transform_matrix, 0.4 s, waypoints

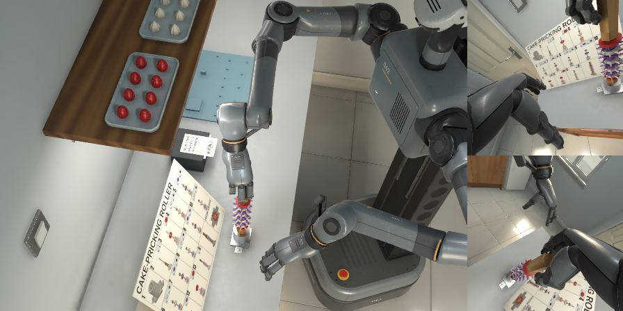R 587 91 1115, -1 -9 -100, 14 99 -9, 40, tips 17 19 123, 26 75 124, 6 75 124, -13 40 66. L 530 300 1049, 1 0 -100, -100 0 -1, 96, tips 17 13 122, 29 -106 123, 6 -107 125, -18 -107 121. Base. Camera 841 835 2437, -16 -53 -83, -96 28 1
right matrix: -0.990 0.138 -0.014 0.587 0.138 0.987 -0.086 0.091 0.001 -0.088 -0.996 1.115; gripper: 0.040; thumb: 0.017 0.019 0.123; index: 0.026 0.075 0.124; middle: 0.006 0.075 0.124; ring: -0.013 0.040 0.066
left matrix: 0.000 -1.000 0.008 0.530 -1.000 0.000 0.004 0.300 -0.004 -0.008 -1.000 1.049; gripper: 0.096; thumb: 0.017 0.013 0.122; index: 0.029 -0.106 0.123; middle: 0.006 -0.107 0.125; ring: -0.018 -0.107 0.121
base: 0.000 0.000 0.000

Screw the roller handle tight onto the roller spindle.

right matrix: -1.000 -0.027 0.001 0.587 -0.027 0.996 -0.088 0.092 0.002 -0.088 -0.996 1.114; gripper: 0.028; thumb: 0.017 0.025 0.123; index: 0.026 0.067 0.125; middle: 0.006 0.068 0.124; ring: -0.013 0.040 0.067
left matrix: 0.000 -1.000 0.008 0.530 -1.000 0.000 0.003 0.301 -0.003 -0.008 -1.000 1.049
